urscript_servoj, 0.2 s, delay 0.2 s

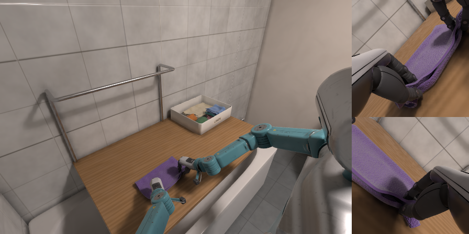R joints 69 25 -96 89 3 -63 94, 597 -95 25, 34 0 -94, 94 0 34, 4, tips 15 33 126, 21 52 126, 4 53 127. L joints 69 32 -94 87 7 -34 75, 597 80 25, 30 -14 -94, -85 40 -34, 4, tips 16 -33 126, 22 -52 126, 3 -52 126. Torso joints 307. Base. Camera 159 397 762, 60 -62 -51, -72 -69 -1
servoj([1.2077, 0.4446, -1.6769, 1.5490, 0.0512, -1.0973, 1.6398]) # right
rq_move(244) # right
set_thumb([0.015, 0.033, 0.126]) # right
set_index([0.021, 0.052, 0.126]) # right
set_middle([0.004, 0.053, 0.127]) # right
servoj([1.2118, 0.5531, -1.6491, 1.5186, 0.1277, -0.6008, 1.3149]) # left
rq_move(244) # left
set_thumb([0.016, -0.033, 0.126]) # left
set_index([0.022, -0.052, 0.126]) # left
set_middle([0.003, -0.052, 0.126]) # left
set_torso([0.307])
set_base([0.000, 0.000, 0.0000])

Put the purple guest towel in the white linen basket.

servoj([1.2287, 0.4475, -1.6661, 1.5571, 0.0796, -1.1019, 1.6176]) # right
rq_move(255) # right
set_thumb([0.016, 0.051, 0.121]) # right
set_index([0.021, 0.044, 0.123]) # right
set_middle([0.005, 0.045, 0.124]) # right
servoj([1.2519, 0.5549, -1.6675, 1.5261, 0.1670, -0.6044, 1.3074]) # left
rq_move(255) # left
set_thumb([0.016, -0.050, 0.121]) # left
set_index([0.020, -0.041, 0.122]) # left
set_middle([0.004, -0.046, 0.123]) # left
